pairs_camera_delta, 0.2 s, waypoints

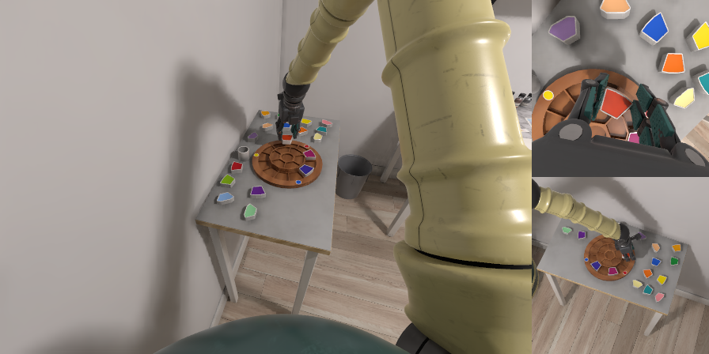R 85 -181 945, -5 51 86, 98 -13 14, 48. Base. Camera 608, 0 -71 -70

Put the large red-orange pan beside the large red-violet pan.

position x=+19 y=+2 z=+3 rotation rx=+0.0 ry=+6.2 rz=+5.4 grip=-8
